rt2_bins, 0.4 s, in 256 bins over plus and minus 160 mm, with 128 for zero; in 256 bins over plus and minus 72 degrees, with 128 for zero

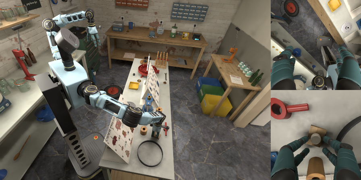R 408 -520 30, 0 0 -100, -82 -57 0, 36, tips 19 -26 131, 19 26 131, -19 26 131, -19 -26 131. L 366 258 535, 0 0 -100, 0 -100 0, 112, tips 19 66 131, 19 -66 131, -19 -66 131, -19 66 131. Base. Camera -152 -829 1022, 52 54 -66, 75 -66 6

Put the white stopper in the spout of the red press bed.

0 128 128 128 128 128 128 239 128 137 127 128 118 128 128 118 127 128 138 127 128 128 128 128 128 128 0 128 128 128 128 128 128 128 128 128 128 128 128 128 128 128
